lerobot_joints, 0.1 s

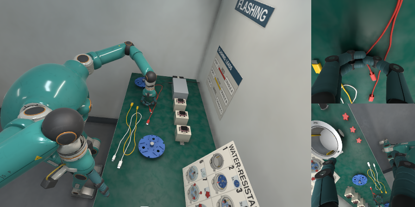R joints 118 118 -57 112 120 -116 -123, 337 -428 278, -1 0 -100, -90 43 0, 126, tips 0 -75 146, 12 74 147, -12 74 147. L joints 109 75 -85 110 93 -76 -131, 494 233 1, 0 0 -100, 99 -16 0, 0, tips 0 8 130, 12 -3 131, -12 -2 131. Torso joints 370. Base. Camera 500 -629 769, 4 76 -65, 99 3 10
{"right_j1.pos": 118.3, "right_j2.pos": 117.6, "right_j3.pos": -56.6, "right_j4.pos": 112.2, "right_j5.pos": 120.0, "right_j6.pos": -115.5, "right_j7.pos": -123.2, "right_grip.pos": 100, "right_thumb_x.pos": 0.0, "right_thumb_y.pos": -74.9, "right_thumb_z.pos": 145.6, "right_index_x.pos": 11.5, "right_index_y.pos": 73.7, "right_index_z.pos": 146.7, "right_middle_x.pos": -11.5, "right_middle_y.pos": 73.6, "right_middle_z.pos": 146.7, "left_j1.pos": 108.5, "left_j2.pos": 75.3, "left_j3.pos": -85.4, "left_j4.pos": 109.6, "left_j5.pos": 93.4, "left_j6.pos": -76.4, "left_j7.pos": -130.7, "left_grip.pos": 0, "left_thumb_x.pos": 0.0, "left_thumb_y.pos": 7.5, "left_thumb_z.pos": 129.7, "left_index_x.pos": 11.5, "left_index_y.pos": -2.6, "left_index_z.pos": 130.7, "left_middle_x.pos": -11.5, "left_middle_y.pos": -2.3, "left_middle_z.pos": 130.5, "t1.pos": 370.1, "forward.pos": 0.0, "left.pos": 0.0, "turn_left.pos": 0.0}

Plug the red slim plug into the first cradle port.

{"right_j1.pos": 118.3, "right_j2.pos": 117.6, "right_j3.pos": -56.6, "right_j4.pos": 112.2, "right_j5.pos": 120.0, "right_j6.pos": -115.5, "right_j7.pos": -123.2, "right_grip.pos": 100, "right_thumb_x.pos": 0.0, "right_thumb_y.pos": -74.9, "right_thumb_z.pos": 145.6, "right_index_x.pos": 11.5, "right_index_y.pos": 73.6, "right_index_z.pos": 146.8, "right_middle_x.pos": -11.5, "right_middle_y.pos": 73.6, "right_middle_z.pos": 146.8, "left_j1.pos": 108.3, "left_j2.pos": 75.6, "left_j3.pos": -85.4, "left_j4.pos": 109.6, "left_j5.pos": 93.2, "left_j6.pos": -76.3, "left_j7.pos": -131.0, "left_grip.pos": 0, "left_thumb_x.pos": 0.0, "left_thumb_y.pos": 1.5, "left_thumb_z.pos": 125.5, "left_index_x.pos": 11.5, "left_index_y.pos": 2.5, "left_index_z.pos": 127.6, "left_middle_x.pos": -11.5, "left_middle_y.pos": 2.5, "left_middle_z.pos": 127.6, "t1.pos": 370.1, "forward.pos": -0.2, "left.pos": 0.1, "turn_left.pos": 0.0}
